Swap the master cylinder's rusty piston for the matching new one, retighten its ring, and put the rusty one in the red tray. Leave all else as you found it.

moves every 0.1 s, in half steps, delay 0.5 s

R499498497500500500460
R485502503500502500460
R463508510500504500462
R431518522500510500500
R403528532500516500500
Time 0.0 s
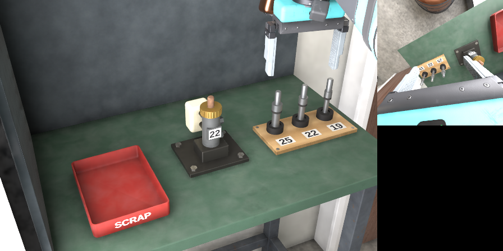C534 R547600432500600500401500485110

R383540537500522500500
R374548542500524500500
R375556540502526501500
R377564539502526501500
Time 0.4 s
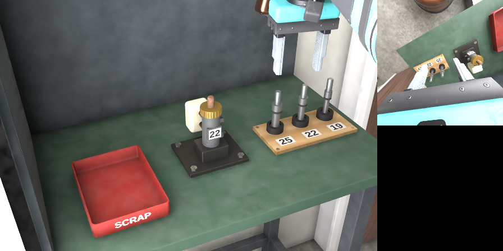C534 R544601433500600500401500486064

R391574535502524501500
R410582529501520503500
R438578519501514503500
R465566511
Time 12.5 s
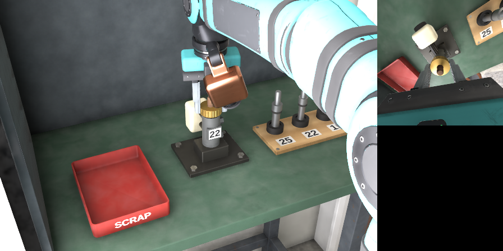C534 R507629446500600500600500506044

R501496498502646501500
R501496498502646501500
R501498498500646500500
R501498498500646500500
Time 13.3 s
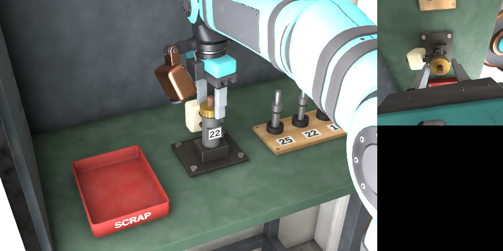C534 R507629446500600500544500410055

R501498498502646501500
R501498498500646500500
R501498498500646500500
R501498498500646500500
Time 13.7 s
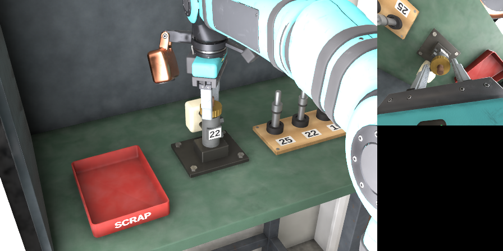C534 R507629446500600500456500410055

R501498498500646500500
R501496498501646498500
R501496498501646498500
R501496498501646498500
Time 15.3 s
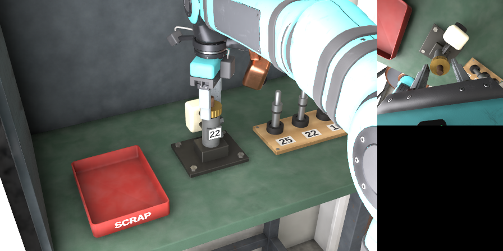C534 R507629446500600500545500589055

R501496498500438500490
R501496498500394500500
R501496498500368500500
R501496498500358500500
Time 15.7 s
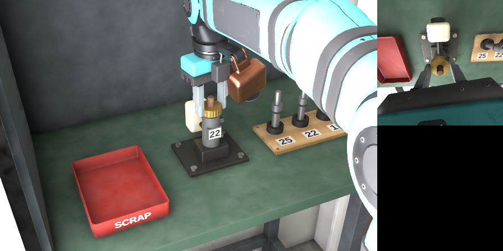C534 R507629446500600500586500551044

R501496498500356500500
R501496498500354500500
R501496498500354500500
R501496498500354500500
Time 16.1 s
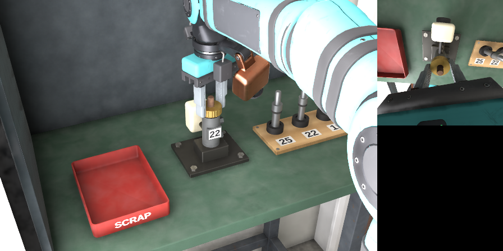C534 R507629446500600500571500571044

R501496498500354500500
R501496498500354500500
R501496498500352500500
R500496500500354500500
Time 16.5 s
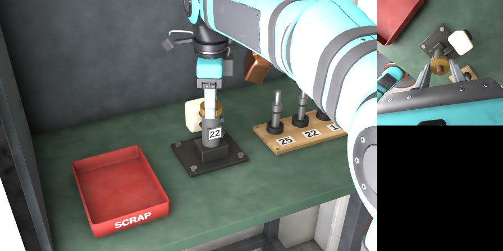C534 R507629446500600500499500600044

R500496500500354500500
R500496500500354500500
R500496500500354500500
R500496500500354500500
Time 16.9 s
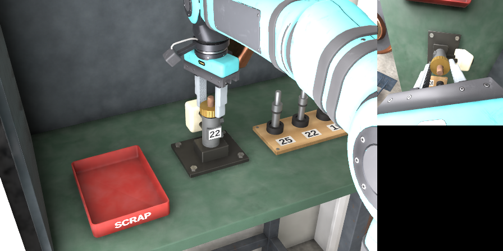C534 R507629446500600500427500568044

R500496500500354500500
R500496500500352500500
R500496500502352501500
R500496500502354501500
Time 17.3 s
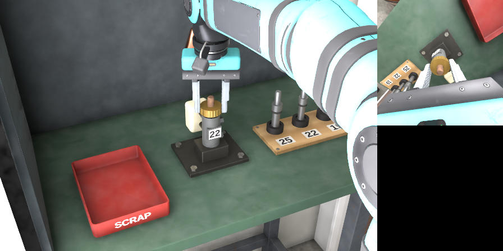C534 R507629446500600500400500493044

R500496500502354501500
R500496500500354500500
R500496500500354500500
R500496500500354500500
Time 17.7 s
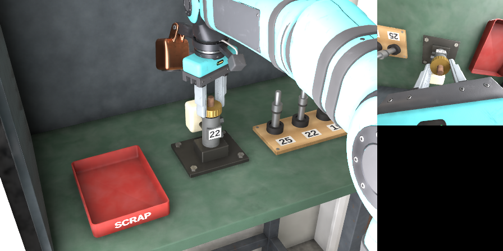C534 R507629446500600500445500417044

R500496500500354500500
R500496500500354500500
R501496498500354500500
R501496498500356500500
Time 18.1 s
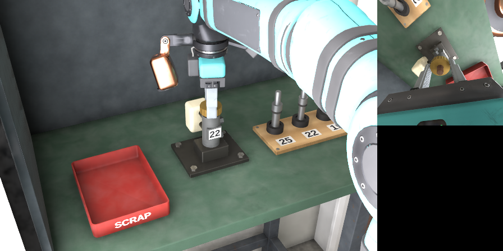C534 R507629446500600500513500401044

R501496498500390500500
R501496498500434500500
hold
hold
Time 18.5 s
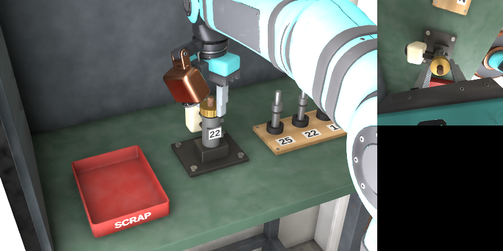C534 R507629446500600500581500441044

hold
hold
R501496498500544500511
R501496498500590500500
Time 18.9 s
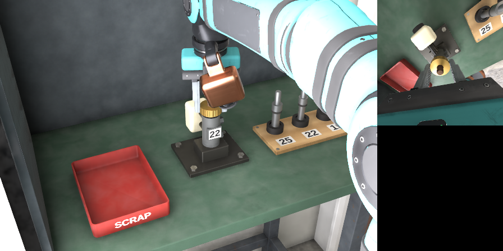C534 R507629446500600500600500502044

R501498498500628500500
R501498498500642500500
R501498498500644500500
R501498498502646501500
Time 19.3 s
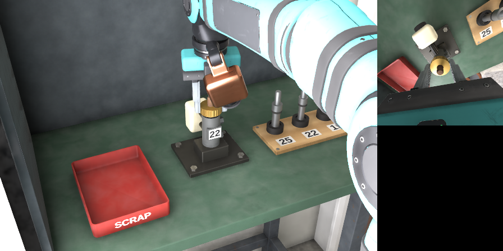C534 R507629446500600500600500506044

R501498498502646501500
R501498498502646501500
R501498498502646501500
R501498498500646500500
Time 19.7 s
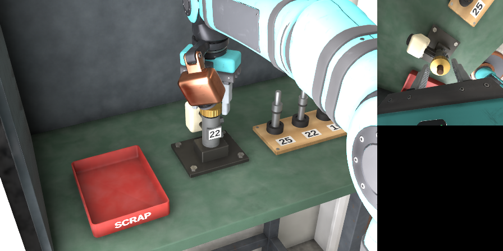C534 R507629446501600500587499451055

R501498498500646500500
R501498498500646500500
R501498498502646501500
R501498498502646501500
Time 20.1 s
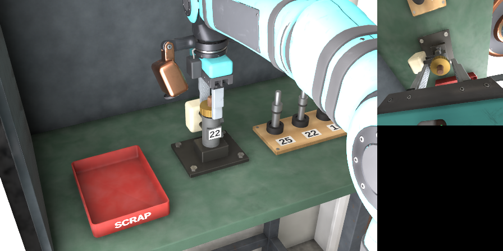C534 R507629446500600500515500401055

R501498498502646501500
R501496498500646500500
R501496498500646500500
R501496498500646500500
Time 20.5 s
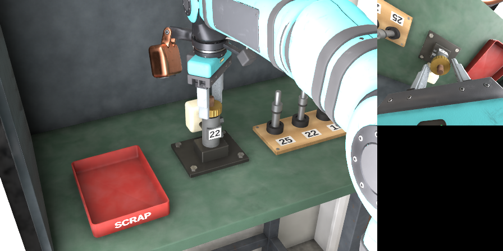C534 R507629446500600499438500421055

R501498498501646498500
R501498498501646498500
R501498498500646500500
R501498498500646500500
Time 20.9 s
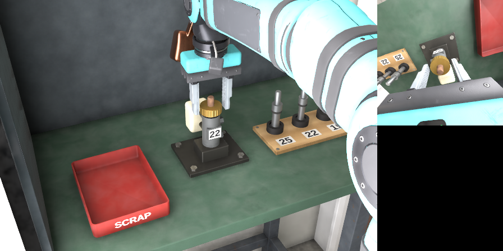C534 R507629446500600500402500481055

R501498498500648500500
R501498498500648500500
R501498498500646500500
R501498498500646500500
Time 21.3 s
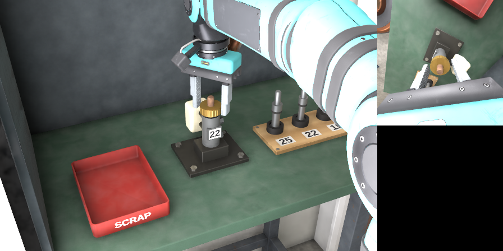C534 R507629446500600500418500558055

R501498498500646500500
R501498498500646500500
R501496498500626500460
R501496498500584500460
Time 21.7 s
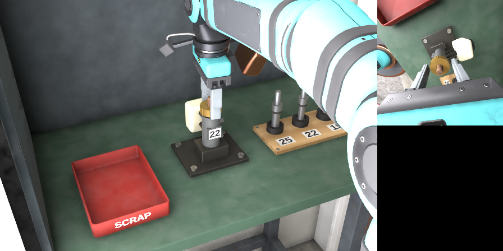C534 R507629446500600500487500599055

R501496498500540500460
R500496500500514500490
R500496500500482500490
R500496500500438500490
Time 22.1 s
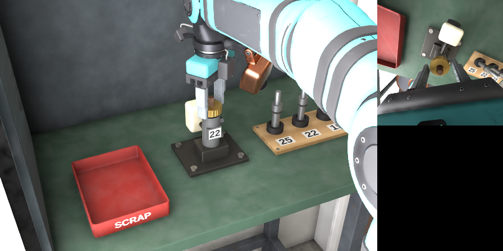C534 R507629446500600500563500578055

R500496500500394500500
R500496500500366500500
R500496500500354500500
R500496500500352500500
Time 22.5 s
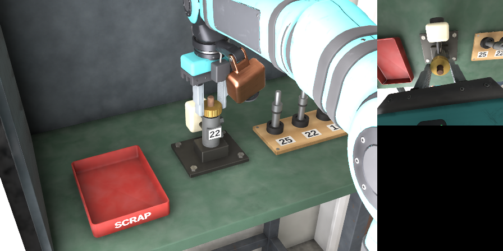C534 R507629446500600500586500550044

R500496500500352500500
R500496500500352500500
R501496498500352500500
R501496498500350500500
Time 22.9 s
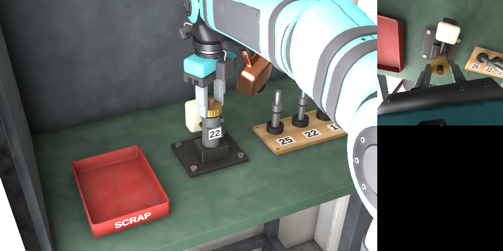C534 R507629446500600500557500582044

R501496498500350500500
R501496498500352500500
R501496498500354500500
R501496498500354500500
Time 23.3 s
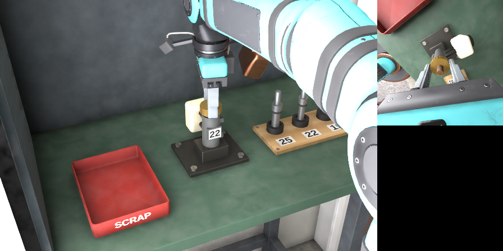C534 R507629446500600500470500595044

R501496498500354500500
R501496498500354500500
R501496498500354500500
R501496498500354500500
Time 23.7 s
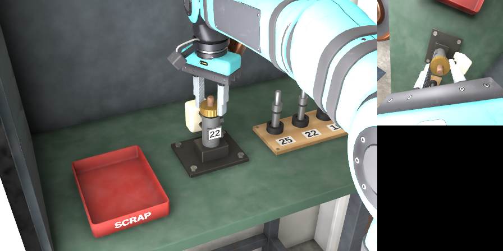C534 R507629446500600500414500551044

R501496498500354500500
R501496498500354500500
R501496498500354500500
R501496498500352500500
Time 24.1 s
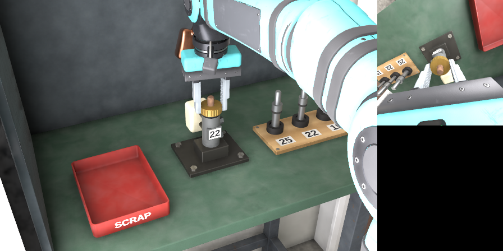C534 R507629446500600500407500464044

R501496498500352500500
R501496498500354500500
R501496498500354500500
R500496500500354500500
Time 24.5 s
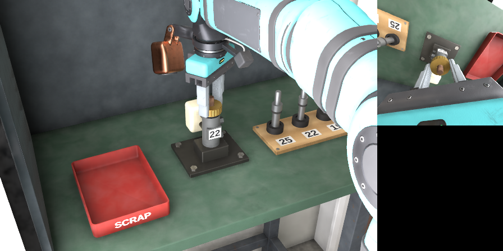C534 R507629446500600500453500412044

R500496500500354500500
R500496500500354500500
R500496500500356500500
R500496500502390501500
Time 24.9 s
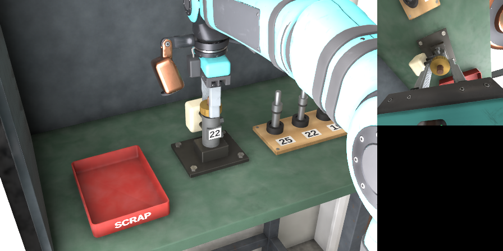C534 R507629446500600500533500405044

R500496500502434501500
hold
hold
hold
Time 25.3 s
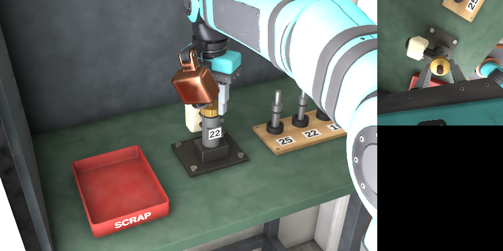C534 R507629446500600500591500458044

hold
R500498500500546500512
R500498500500592500500
R501498498500630500500
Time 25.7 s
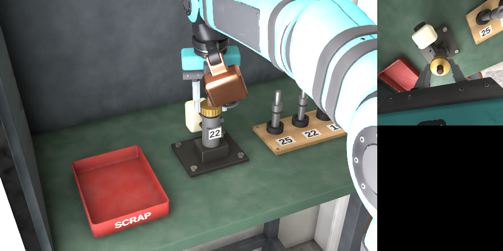C534 R507629446500600500600500506044

R501498498502642501500
R502496496502644501500
R501498498502646501500
R501498498500646500500
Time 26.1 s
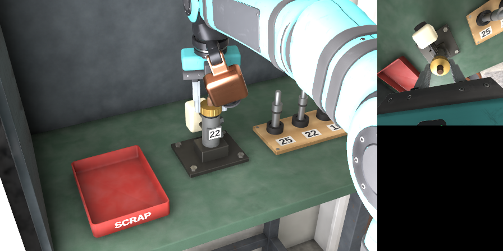C534 R507629446500600500600500496056

R501498498500646500500
R501498498500646500500
R501498498502646501500
R501498498502646501500
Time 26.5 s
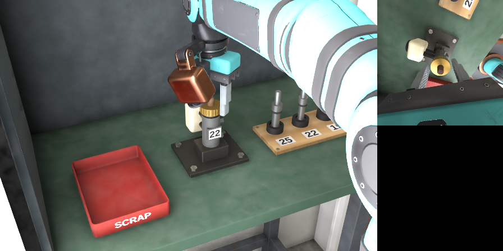C534 R507629446500600500569500428056

R501498498502646501500
R501496498502646501500
R501496498500646500500
R501496498500646500500
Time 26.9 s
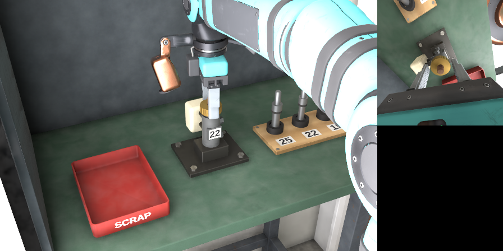C534 R507629446501600499505499400056

R501498498500646500500
R501498498500646500500
R502498496501646498500
R501498498501646498500
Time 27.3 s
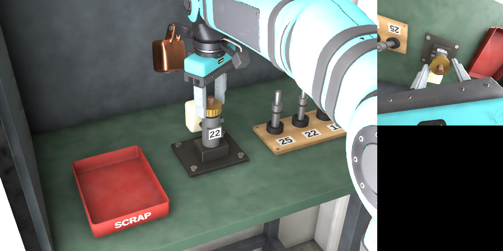C534 R507629446500600500431500428056

R501498498501646498500
R501498498500646500500
R501498498500646500500
R501498498500646500500
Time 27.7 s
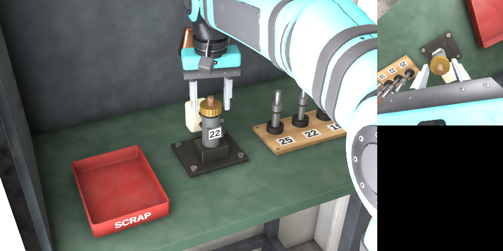C534 R507629446500600500400500501056

R501498498500646500500
R501498498500646500500
R501496498500648500500
R501496498500648500500
